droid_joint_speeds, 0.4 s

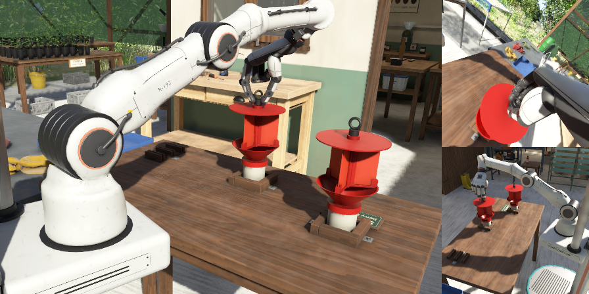R joints -7 57 28 -14 138 -155, 693 201 1144, -3 4 -100, -47 88 5, 14, tips 22 48 175, 33 83 177, 8 84 177, -14 57 89, -30 56 81. Torso joints 577. Base. Camera -193 -709 1392, 60 74 -31, 78 -62 4

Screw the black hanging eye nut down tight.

[0.04, -0.47, 0.82, 0.61, -0.94, 0.74, 1.00, -0.001, -0.005, 0.002, 0.001, 0.004, 0.002, 0.000, 0.002, 0.003, 0.000, 0.003, -0.013, -0.001, 0.003, -0.011, 0.000, 0.000, 0.000, 0.000]
